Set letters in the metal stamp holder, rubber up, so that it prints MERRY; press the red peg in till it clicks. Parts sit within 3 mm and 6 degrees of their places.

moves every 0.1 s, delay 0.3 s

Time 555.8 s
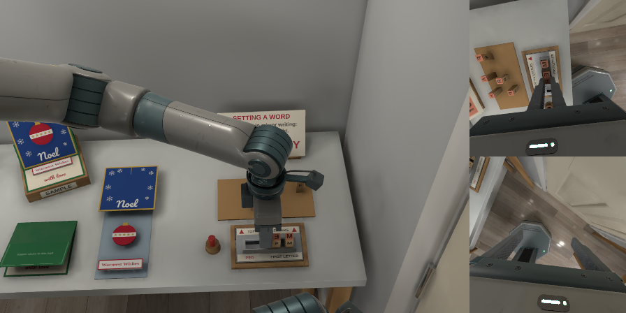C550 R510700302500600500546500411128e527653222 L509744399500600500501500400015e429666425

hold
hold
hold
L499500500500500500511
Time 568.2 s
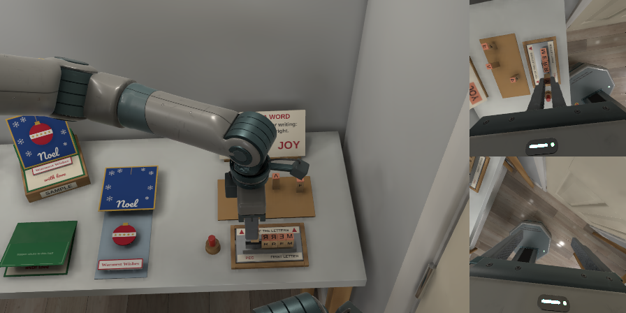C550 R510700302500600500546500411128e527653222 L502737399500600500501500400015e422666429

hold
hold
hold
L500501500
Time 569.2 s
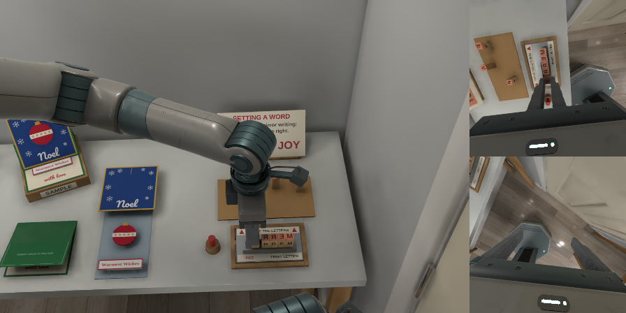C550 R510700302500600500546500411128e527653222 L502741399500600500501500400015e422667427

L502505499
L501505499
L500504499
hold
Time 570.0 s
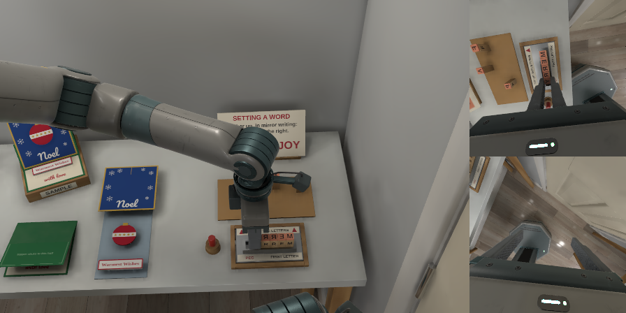C550 R510700302500600500546500411128e527653222 L504744399500600500501500400015e423668426

hold
hold
L499492500
L499481500
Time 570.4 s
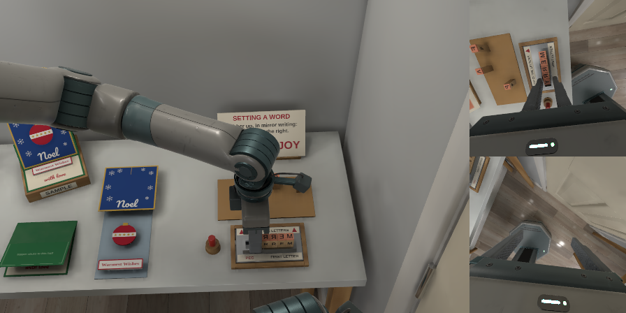C550 R510700302500600500546500411128e527653222 L504745398500600500501500400028e423668425

L493475500
L481475501
L465483503
L450491505
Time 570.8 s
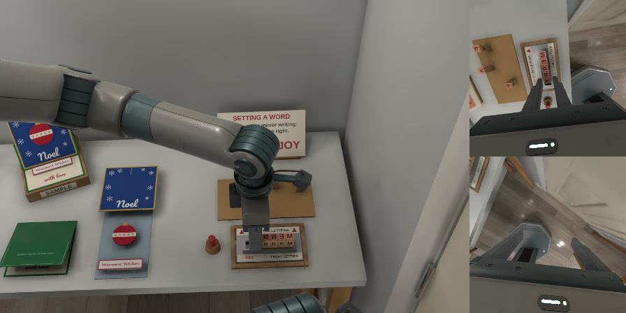C550 R510700302500600500546500411128e527653222 L504742398500600500501500400028e423668426

L445502505
L448512504
L461517503
L477515501
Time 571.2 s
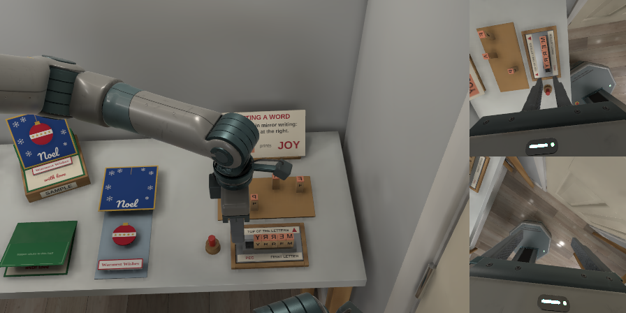C550 R510700302500600500546500411128e527653222 L493737400500600501501501400028e416666431

L490509500
hold
L498501500
hold
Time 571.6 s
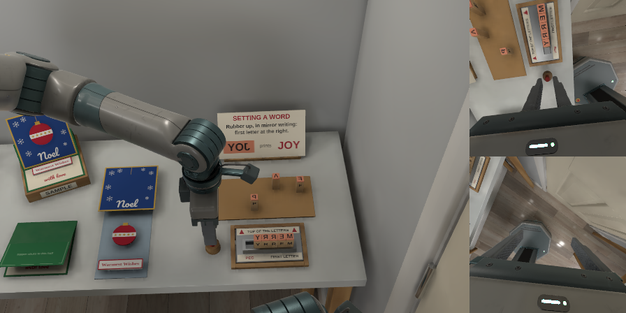C550 R510700302500600500546500411128e527653222 L481741401500600500501500400028e404667434

hold
hold
L498509500
L497516500
L497517499
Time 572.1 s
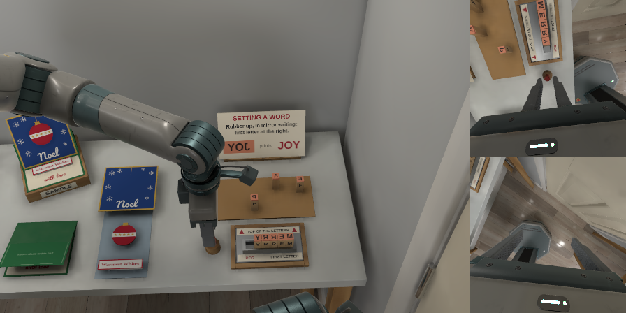C550 R510700302500600500546500411128e527653222 L481742401500600500501500400028e403667434

L498510499500500500472
hold
L499501500
hold
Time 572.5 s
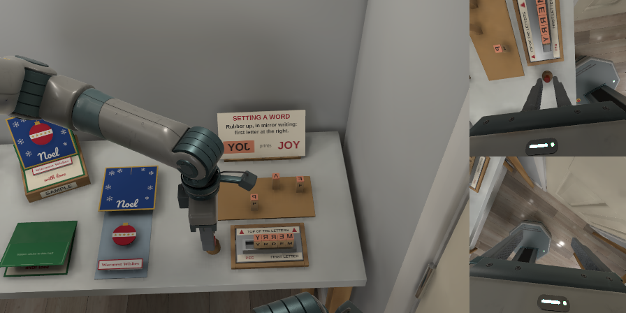C550 R510700302500600500546500411128e527653222 L480746401500600500501500400028e402668433

L499499500
L499493500
L499485500
L499477500e503491509
L501474499
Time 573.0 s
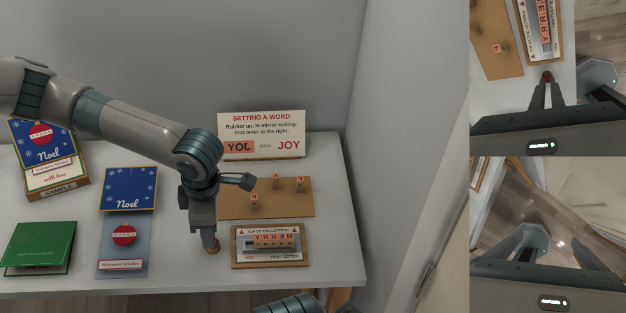C550 R510700302500600500546500411128e527653222 L480747401500600500502500400013e402668433

L509476498
L519481496
L533488495
L542494494
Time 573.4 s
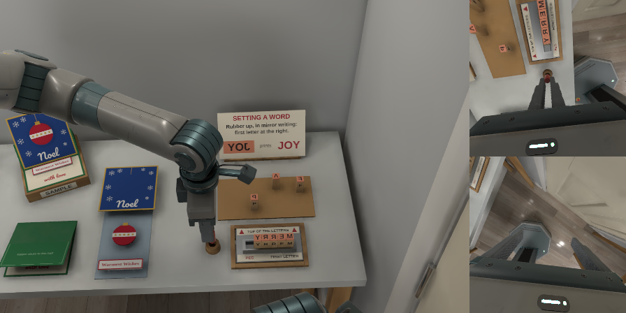C550 R510700302500600500546500411128e527653222 L481740401500600500502500400013e403666435

L542502494
L536507495500500499500
L523509496
L511508498
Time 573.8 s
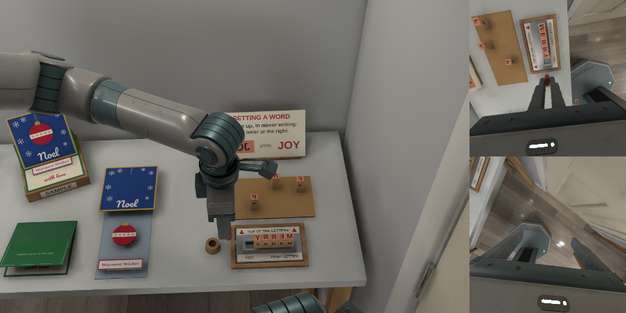C550 R510700302500600500546500411128e527653222 L491737400499600500502500400013e411666433

L504505499
L500503500
hold
hold
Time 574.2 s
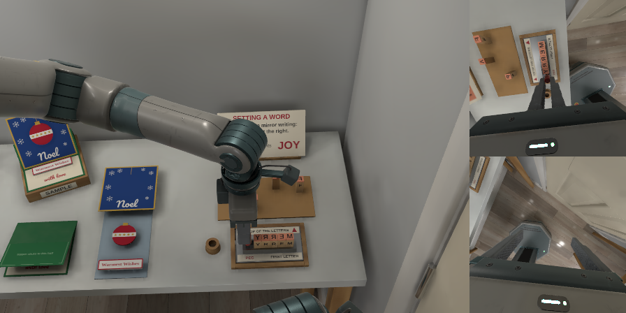C550 R510700302500600500546500411128e527653222 L498740398500600500501500400013e419667429

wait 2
L500500500
L501501500
L502504500
L501506500
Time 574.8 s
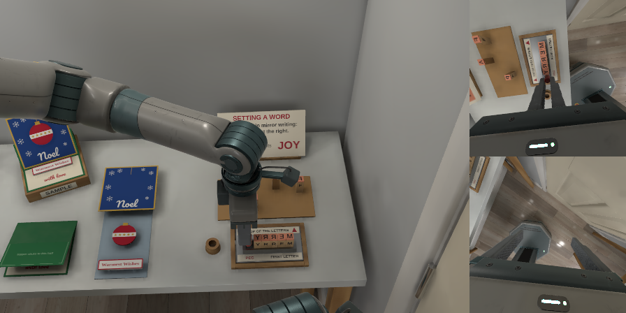C550 R510700302500600500546500411128e527653222 L499740398500600500501500400013e419667429

L501508500
L500510500
L499511499
L499513499
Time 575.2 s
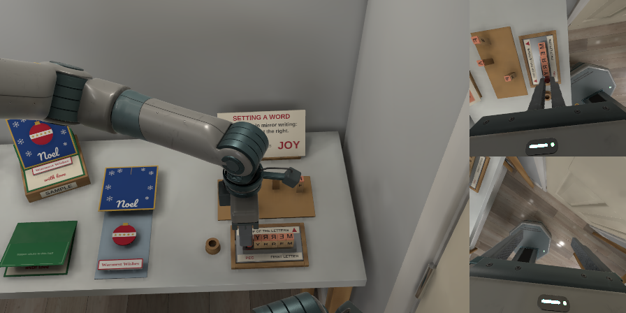C550 R510700302500600500546500411128e527653222 L499742399500600500501500400013e419668428

L499513499
L499512499
L498510499
hold
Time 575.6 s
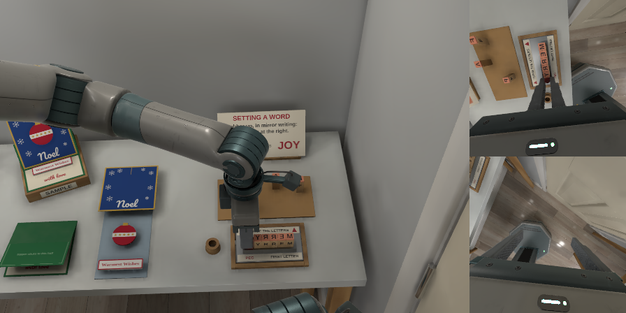C550 R510700302500600500546500411128e527653222 L500744399501600500501500400013e419669427

hold
L498512499
L498514499
L498515499
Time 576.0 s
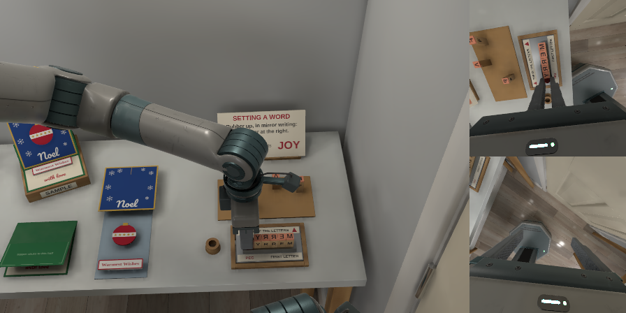C550 R510700302500600500546500411128e527653222 L500745399501600500501500400013e419669427

L498515499
L497514499
L497513499
hold
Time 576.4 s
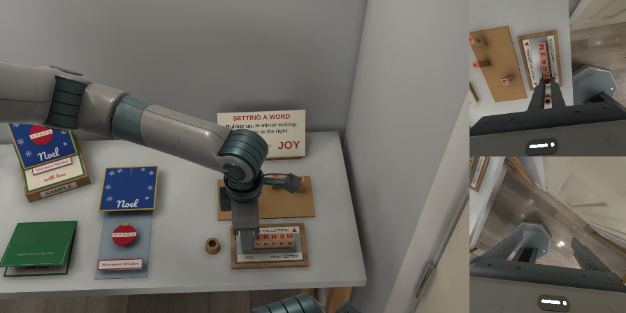C550 R510700302500600500546500411128e527653222 L500746399501600500502500400014e420669427

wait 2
L498505499
L499500499500500501510
L499499499500500501508
L500494500
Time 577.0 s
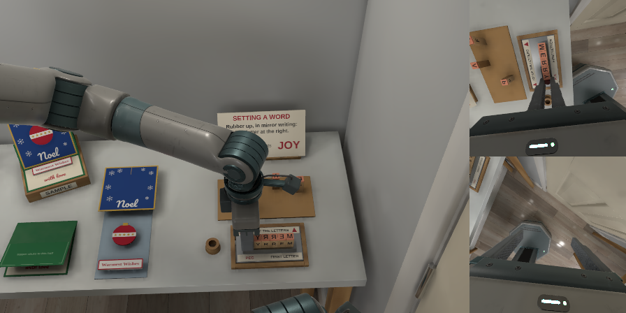C550 R510700302500600500546500411128e527653222 L500747399501600500502500400013e420669426

L498485500
L496476500
L496473499
L496477499
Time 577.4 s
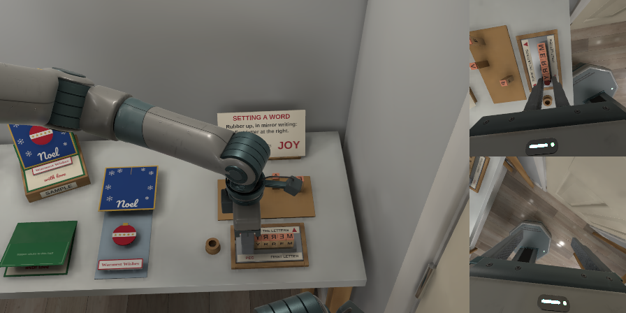C550 R510700302500600500546500411128e527653222 L500747399500600500501500400023e420670426

L497485500
L498492500
hold
L499499499500500500479
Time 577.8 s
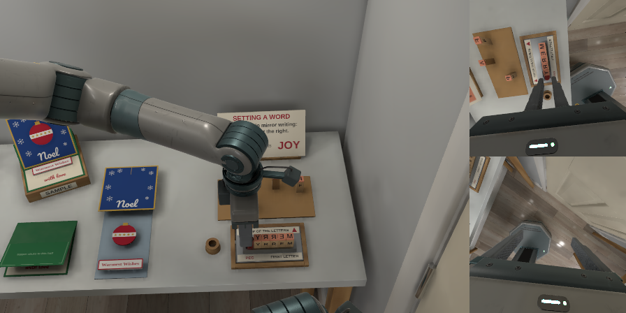C550 R510700302500600500546500411128e527653222 L499740399500600500502500400021e419667429

hold
hold
L499499500
L499500500
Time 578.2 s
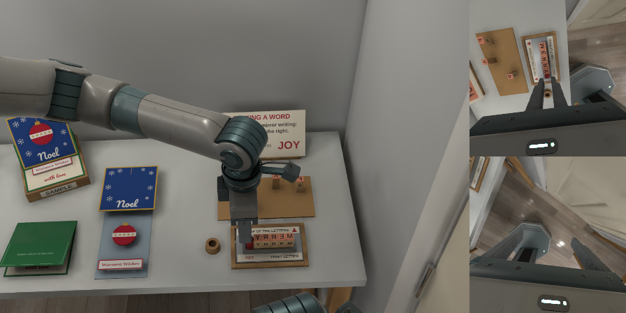C550 R510700302500600500546500411128e527653222 L499738399500600500502500400003e419667429

L499503500
L499507500
L499510499
L499511500
L499512500
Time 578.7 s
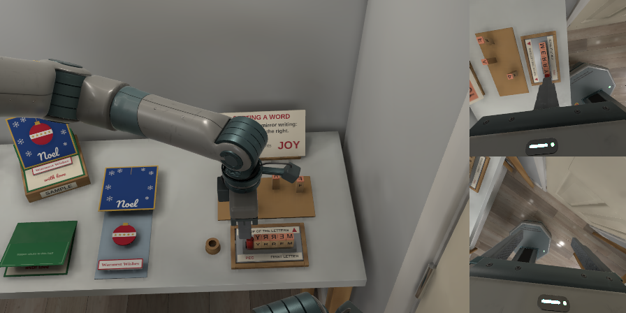C550 R510700302500600500546500411128e527653222 L499738399500600500502500400000e419667429

L499512500
L499512499
L499515499
hold
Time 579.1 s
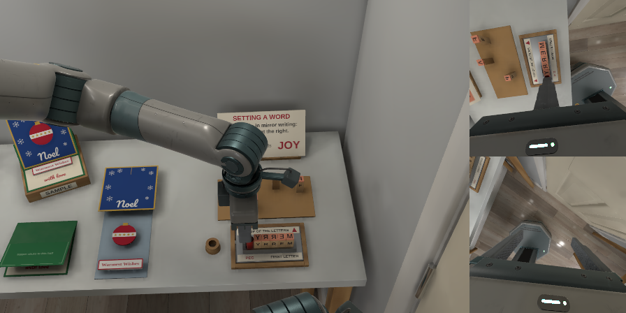C550 R510700302500600500546500411128e527653222 L499742399500600500502500400000e419668428

L499516499
hold
hold
hold
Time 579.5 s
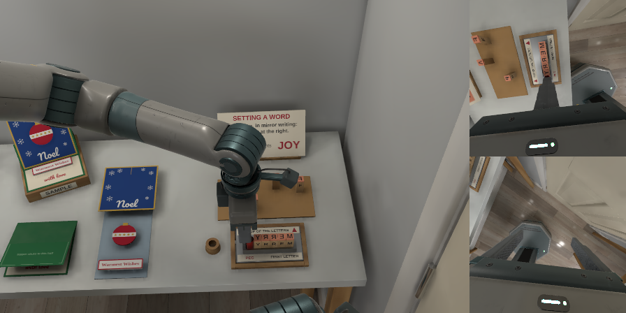C550 R510700302500600500546500411128e527653222 L499742399501600501502501400000e419668428

L499517499
L499519499
L499521499
L499523499
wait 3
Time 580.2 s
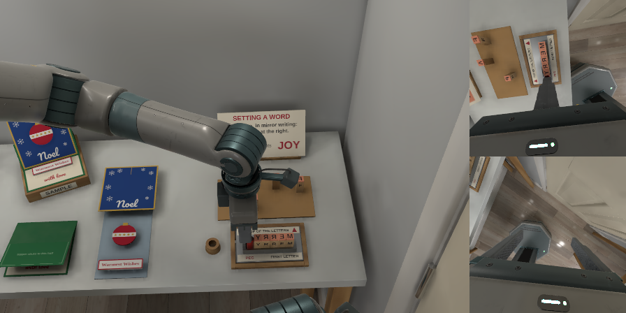C550 R510700302500600500546500411128e527653222 L499742399501600501501501400000e419668428

L499515499
L499508499
L499501499499500501500
L499495499499500501528
L500494499
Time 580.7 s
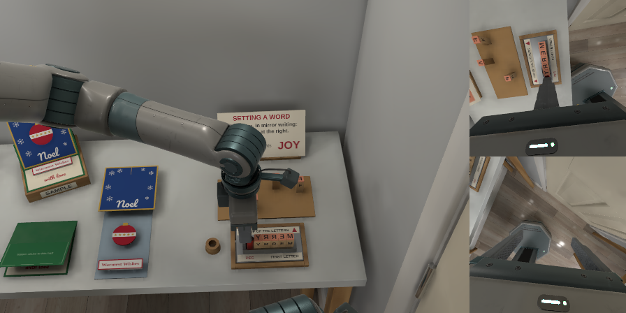C550 R509700302500600500546500411128e527653222 L499742399501600501501501400000e419668428

L501493499
hold
hold
hold
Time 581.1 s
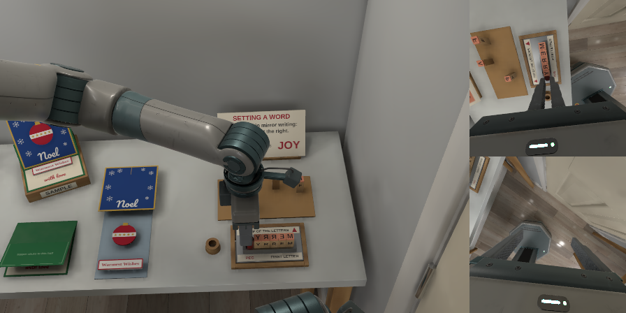C550 R511700302500600500546500411128e528653222 L499742399500600500501500400027e420668428

hold
hold
hold
hold
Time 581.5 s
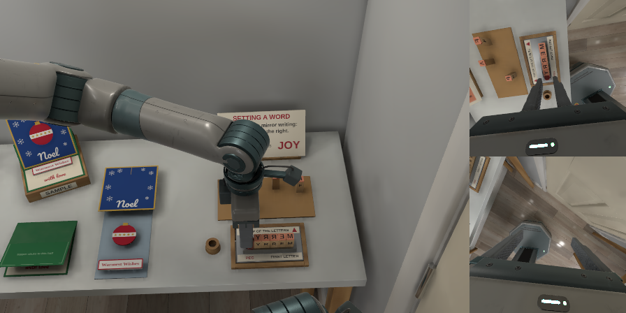C550 R510700302500600500546500411128e527653222 L499740399500600500501500400028e420668428

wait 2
L499490500500500500522e502494504
L499480500500500500540
L499468500500500500540
L499463500500500500526
L499467500
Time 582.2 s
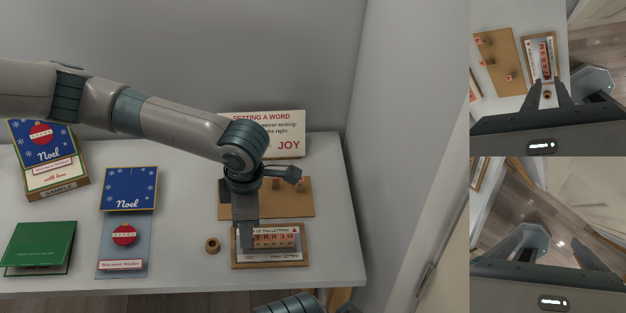C550 R510700302500600500546500411128e527653222 L499739399500600500501500400049e420667428

L499475500
L499485500
hold
hold
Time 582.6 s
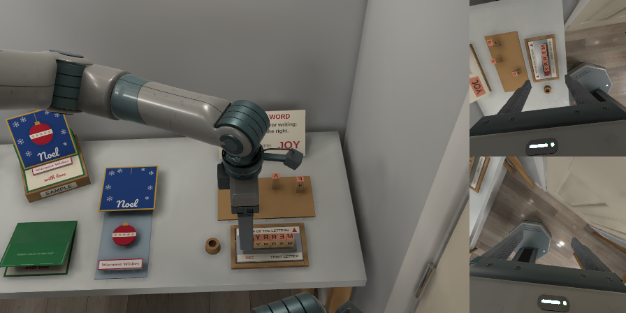C550 R510700302500600500546500411128e527653222 L499728399500600500501500400090e420664431

hold
hold
hold
hold
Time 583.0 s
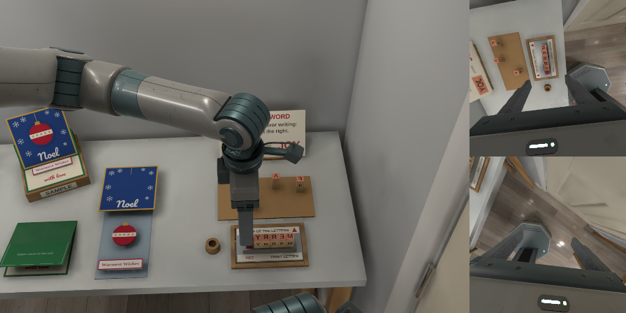C550 R510700302500600500546500411128e527653222 L499726399500600500501500400090e421663432

L499499499
hold
hold
hold
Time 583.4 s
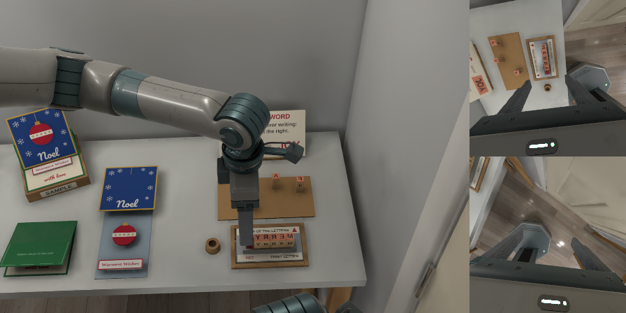C550 R510700302500600500546500411128e527653222 L499726399500600500501500400090e421663432

hold
hold
hold
hold
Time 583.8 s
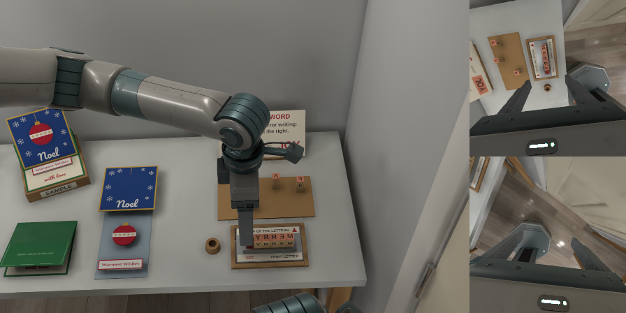C550 R510700302500600500546500411128e527653222 L499726399500600500501500400090e421663432

done
